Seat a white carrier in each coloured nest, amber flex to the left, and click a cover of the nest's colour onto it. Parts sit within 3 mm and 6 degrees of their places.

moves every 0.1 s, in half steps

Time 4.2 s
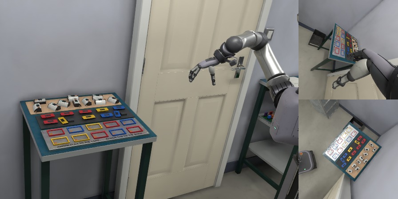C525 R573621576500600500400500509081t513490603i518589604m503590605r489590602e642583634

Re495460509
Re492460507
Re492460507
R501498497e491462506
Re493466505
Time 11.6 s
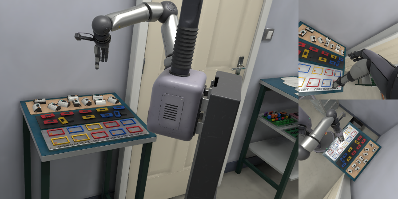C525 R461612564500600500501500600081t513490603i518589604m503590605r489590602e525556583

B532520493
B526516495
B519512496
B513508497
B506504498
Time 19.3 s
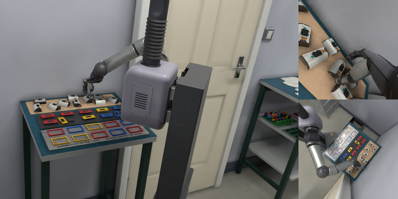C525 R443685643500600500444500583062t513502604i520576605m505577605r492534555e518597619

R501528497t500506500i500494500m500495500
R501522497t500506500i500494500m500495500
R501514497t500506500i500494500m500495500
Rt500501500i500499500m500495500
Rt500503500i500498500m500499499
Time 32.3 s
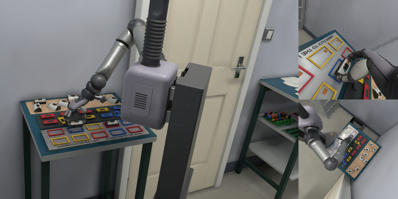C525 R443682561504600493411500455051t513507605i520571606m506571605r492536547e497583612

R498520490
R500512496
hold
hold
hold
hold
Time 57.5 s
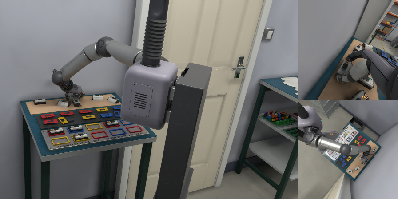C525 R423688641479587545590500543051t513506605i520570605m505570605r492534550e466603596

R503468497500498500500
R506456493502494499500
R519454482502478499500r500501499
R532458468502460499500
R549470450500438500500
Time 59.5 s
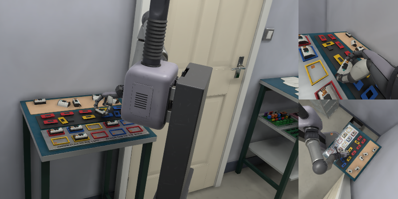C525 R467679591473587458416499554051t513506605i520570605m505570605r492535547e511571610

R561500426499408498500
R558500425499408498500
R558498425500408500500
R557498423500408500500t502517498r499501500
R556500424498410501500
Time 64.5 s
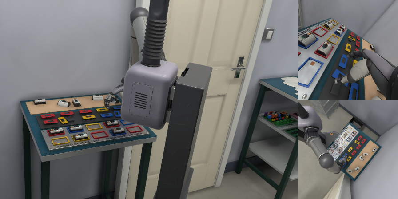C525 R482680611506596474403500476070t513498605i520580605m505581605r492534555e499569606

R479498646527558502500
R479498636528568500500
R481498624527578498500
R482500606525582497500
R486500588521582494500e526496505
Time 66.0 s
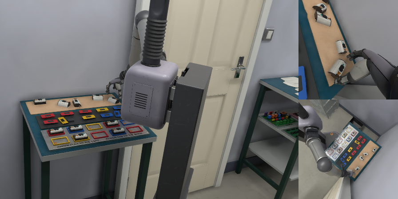C525 R476684650500600500417500556070t513498605i520580605m505581605r492534555e504572610

R502516499500498500500
R502524499i500495500m500495500
R502526499t500504500i500495500m500495500
R501520497t500504500i500495500m500495500
R501514497t500504500i500495500m500495500
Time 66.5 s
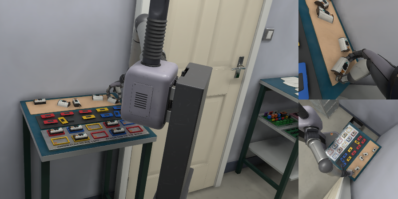C525 R476689650500600500417500555055t513505605i520572605m505572605r492534555e504576612

Rt500504500i500495500m500495500
R499502498t500499500i500499500m500495500
Rt500505500i500498500m500498500
Rt500512500i500495500m500497500r500500498
Rt501519499i499493500m500495499
Rt501517499i499493500m500494499r500500497
Rt501517498i499491499m500492498
Rr500500498
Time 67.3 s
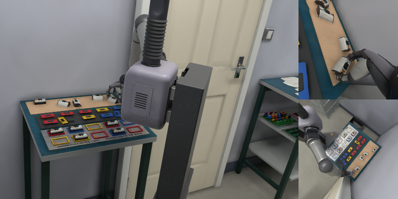C525 R476689650500600500417500555051t513506604i520570605m505570605r492534551e504577612

Rr500500498
Rr500500498
Re521502504
Rm500493499r500501498e535502507
Re545504510
R501492497
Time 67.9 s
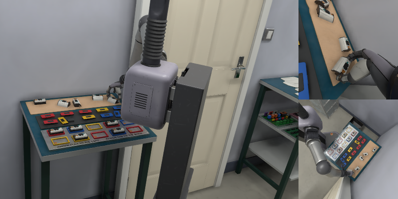C525 R476689650500600500417500555051t513506604i520570605m505570605r492535549e509577613

R499484498r500501498e509490496
R500470494e497476488
R497460488500502500500e493466481
R491454462500508500500e473452470
R486458432500516500500e443444454
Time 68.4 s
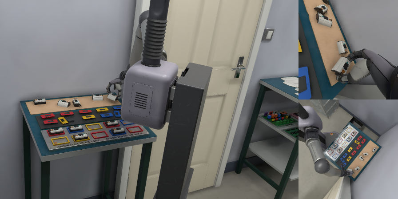C525 R476682647500600500418500557051t513506604i520570605m505570605r492535547e508572610

R479468394500528500500e401446436
R474482366500536500500e384456426
R472492350500546500500
R474498344499552498500
R478500349499560498500
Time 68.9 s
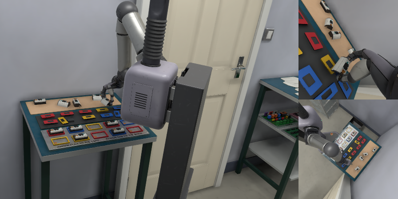C525 R470679619499600500438500579051t513506604i520570605m505570605r492535547e484563594

R478500354499568498500
R481500366501576497500
R482498376501584497500
R488498395502584499500e446502334
R488498412501582502500e472502360
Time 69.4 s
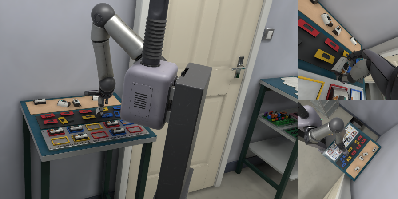C525 R465679592501600501490499600051t513506604i520570605m505570605r492535547e464563561

R488500427501582502500e494496431
R488500434499586503500e505494507
R489500435498592501500e508498557
R493500440497596499500e506506573
R495500444497596499500
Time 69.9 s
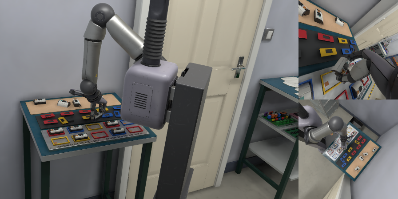C525 R463679579500600501552500585051t513506604i520570605m505570605r492535547e464563559

R495502450497594499500
R494508459499584498500
R496518469499564498500
R498526479500542500500
R500526489500522500500
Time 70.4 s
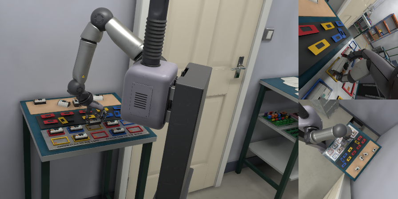C525 R462683571500600500587500549051t513506604i520570605m505570605r492535547e462568569

R502520495
hold
R502504499
hold
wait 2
R499506498500498500500
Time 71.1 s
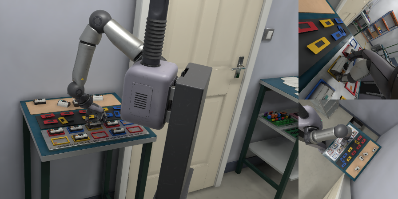C525 R462685571500600500588500547051t513506604i520570605m505570605r492535547e461571570

R499512498
R499516498
R502512499
hold
R502502499
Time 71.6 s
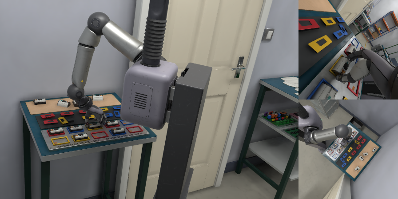C525 R462687571500600500588500548051t513506604i520570605m505570605r492535547e460573569

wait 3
Rt500508500i500496500m500496500
R499498498t500499500i500499500m500499500
Rt500499500i500502500m500502500
R499496498t500498500i500503500m500503500
R501490497t500497500i500504500m500504500
R501480497500498500500t500493500i500508500m500508500r500499502
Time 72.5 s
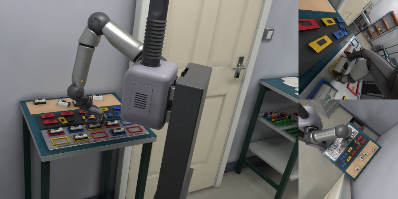C525 R462687571501600500588500548057t513503604i520573605m505573605r492535547e460573570

R499468498500496500500t500494500i500508500r500499504e515472494
R494462502500492500500r500498505
R481466512500476500500t500499500i500502500m500502500r500499505
R462476524497456499500m500501500r500500505
R442488534497434497500
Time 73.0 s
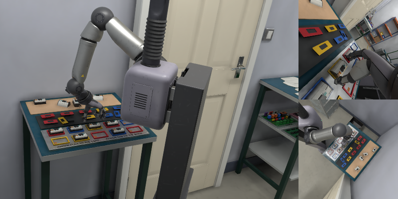C525 R459681573501600499581500558070t513498604i520581605m505580605r492533553e463568569

R428496542496418495500
R422498546496408495500e493500481
R419498550498404494500
R418498548498404494500
R418500548500404494500
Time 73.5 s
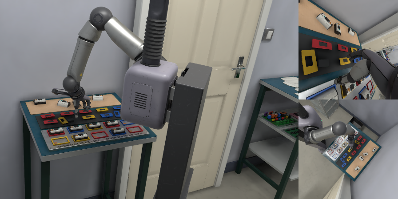C525 R443680583506600498529500596070t513498604i520581605m505580605r492534555e462567566

R420500547500404494500
R420500547500404496500e499502498
R420498547500404496500
R419498545502404495500
R420498547504406494500
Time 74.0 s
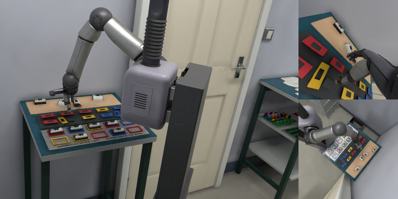C525 R425680594510599504459500591070t513498604i520581605m505580605r492534555e462568567

R422500546505406496500
R422500546505406496500
R422498546505404496500
R420498547506404498500
R420498547504404500500
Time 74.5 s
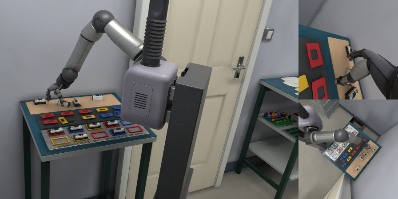C525 R408680604507599515410500543070t513498604i520581605m505580605r492534555e464573579

R422500546504404500500
R422498548507406501500
R425498549507408501500
R429498548506414504500
R445502541505430502500e503602535
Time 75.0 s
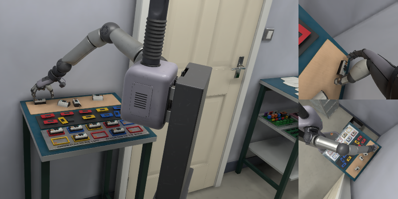C525 R391681614496598520403501475070t513498604i520581605m505580605r492534555e470590597

R463508532503450503500e493588514
R481512516501472504500e492558501
R491514504
R497510499
R501504497
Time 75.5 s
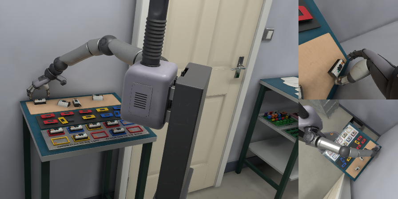C525 R386683618489597520411500454070t513498604i520581605m505580605r492534555e469602599

hold
hold
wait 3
R503496497
hold
hold
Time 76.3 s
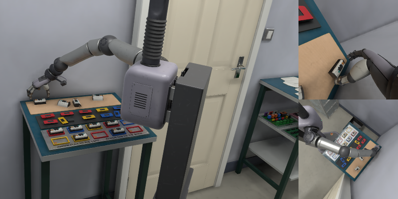C525 R386683618489597520411500454070t513498604i520581605m505580605r492534555e469602599

hold
R503506497t500505500i500495500m500496500
R503516497500498500500m500495500
R505524496t500505500i500495500m500495500
R504526499t500505500i500495500m500495500
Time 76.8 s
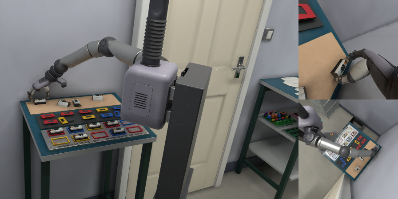C525 R386686618489597520412500453060t513503604i520575605m505575605r492534555e469604599

R503522497t500505500i500495500m500495500
R501512497t500505500i500495500m500495500
Rt500505500i500495500m500495500
Rt500502500i500499500m500499500
R501500497t501509500i500496500m500497500r500500499
Rt501515499i500494500m500494499r500500497
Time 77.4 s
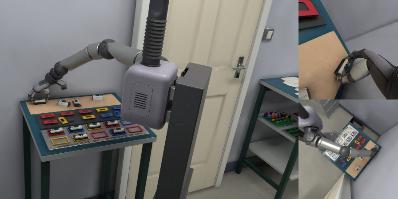C525 R386689618489597520412500453053t512506604i520571605m505571605r492534555e469606599

Rt501517499i500492500m500493499
Rt501518499i499491500m500491499
Rr500500498
Rr500500498
Rt502517498r500500498
hold
R501492497i500491499r500500498
R501482497
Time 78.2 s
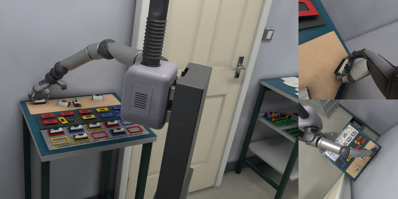C525 R386688618489597519412500453051t513507604i520571606m505571605r492534550e469606599

R502468495
R508456488r500501498
R521454461
R540458432
R558472397
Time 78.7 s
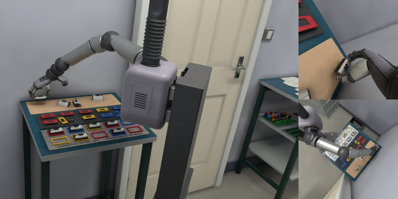C525 R389681613489597520412499453051t513507604i520570605m505570605r492535547e472595600

R570482375r500501499
R578492361
R582496355
R581500353499498498500
R581500353
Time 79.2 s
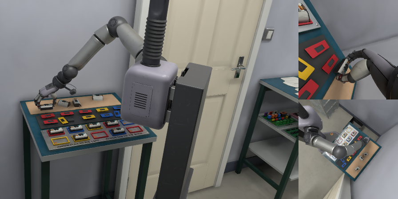C525 R405679585489597520411499453051t513507604i520570605m505570605r492536547e476579599

R582500355
R582500355e480474465
R583498357e473482459
R581500358e464490452
R578500361e455498442
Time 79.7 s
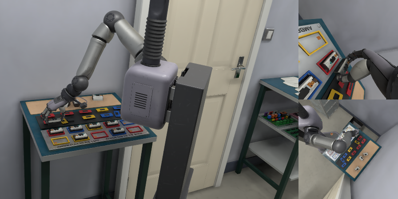C525 R422679555489597520412499453051t513507604i520570605m505570605r492536547e471574590

R573504370e449508438
R559512394e452520446
R541520425500498500500e460528460
R523526461
R510524483
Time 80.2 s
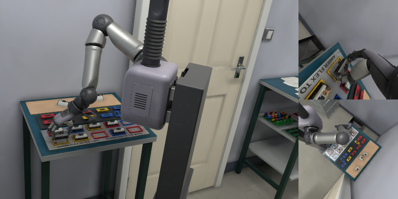C525 R433682534489597520412500452051t513507604i520570605m505570605r492536547e462577580

hold
hold
hold
hold
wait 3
R500502500
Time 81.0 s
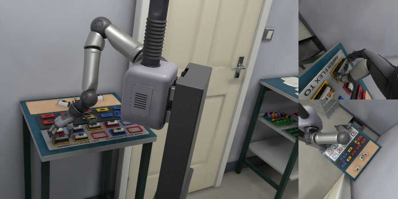C525 R434684534489597519412500452051t513507604i520570605m505570605r492536547e461579580

hold
hold
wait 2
R498498501
R496498501
R496500501
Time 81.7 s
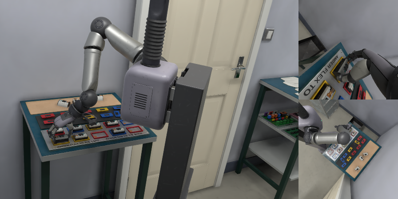C525 R433684534489597519412500452051t513507604i520570605m505570605r492536547e461580580

R498504501
R500510500
R500512500
R501512497
R501508497t500518498
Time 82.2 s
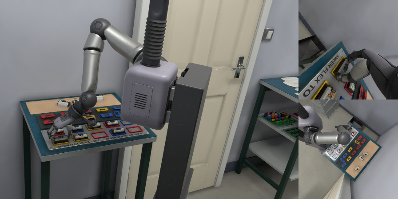C525 R433686535489597519412500452051t513507604i520570605m505570605r492536547e460581580

R501506497
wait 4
R500498500t500509500i500496500m500496499
Rt501500500i500500501m500499500
Rt500498500i500502500m500501500
R501496497t500497500i500503500m500503500
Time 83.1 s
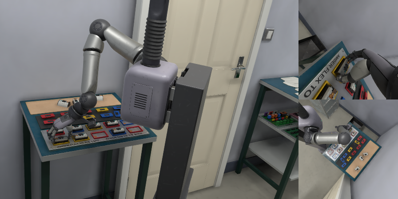C525 R433687535489597519412500452054t513505604i520572606m505571605r492536547e460582580

R501490497t500497500i500504500m500504500
R501482497t500493500i500508500m500508500r500499502
R501472502t500494500m500507500r500498505
R497466510500502500500t500496500r500498507
R493470535497508499500
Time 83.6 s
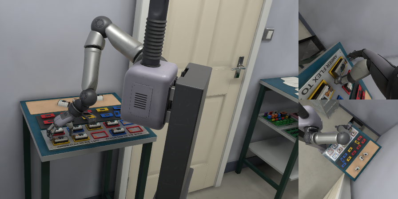C525 R433683535489597519412500452069t513498604i520580606m505580605r492534551e462578580

R486478568497516497500r500500504
R479488603494524496500e557486572
R473494631492530497500
R470498646490532496500r500500501
R470498650490534497500
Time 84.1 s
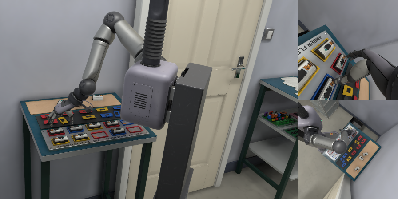C525 R428680556494599516405500468070t513498605i520580606m505580605r492534555e474575594

R470498650490534497500
R470498650490534497500
R470498650488534498500
R470498650488534498500
R470498650489536500500
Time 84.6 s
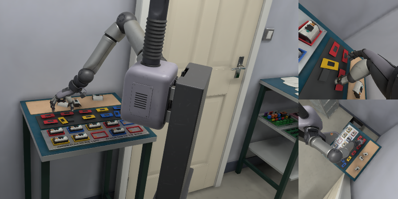C525 R422680589499600508400500492070t513498605i520580606m505580605r492534555e485576604

R472498649491536499500
R474500644492534501500
R476500633492530501500
R481506603494524502500
R487512570496516501500
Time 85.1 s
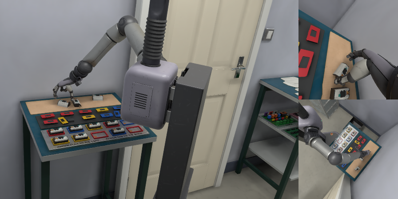C525 R416681618500600501401500516070t513498605i520580606m505580605r492534555e486580606

R493516535
R497516514500504500500
hold
hold
hold
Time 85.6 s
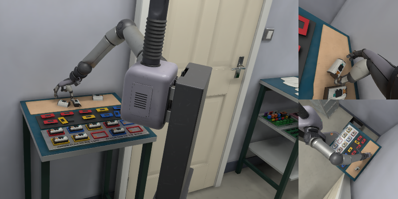C525 R415684623500600500402500520070t513498605i520580606m505580605r492534555e485584607

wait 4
R500498496
hold
hold
hold
R501506497t500504500i500497500m500496500
R503516497500498500500t500505500i500496500m500495500
R503524497
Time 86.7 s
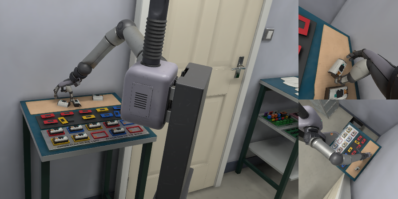C525 R415685623500600500402500519064t513501605i520578606m505577605r492534555e485585608

R504526499t500504500i500496500m500495500
R502520499t500505500i500496500m500495500
R501514497i500496500m500495500
Rt500504500i500496500m500495500
Rt500499500i500496500m500500499
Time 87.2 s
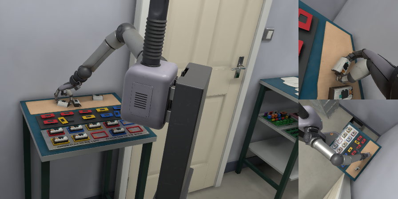C525 R416689623500600500402500519054t513505605i520572606m505572605r492534555e485588609

Ri500496500
Rt500505500i500499500m500498500
Rt500513500i499498500m500494500r500500498
Rt501519499i499495500m500492500
Ri499493500m500492499r500500497
Ri500492499m500491498
